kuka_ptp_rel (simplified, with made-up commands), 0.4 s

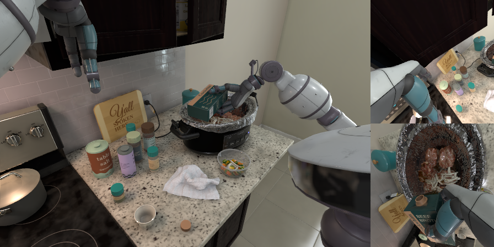R joints 91 61 -33 107 99 -75 154, 771 -254 255, 47 88 -7, 6 -11 -99, 51, tips 20 23 153, 30 93 155, 6 94 155. L joints 155 51 -77 103 -90 101 -128, 657 224 467, 0 0 -100, -100 0 0, 119, tips 21 14 152, 30 -130 154, 6 -130 154. Torso joints 366. Camera 136 278 620, 73 -45 -51, -52 -85 0

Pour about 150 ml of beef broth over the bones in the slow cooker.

R: GRIP(35.9)
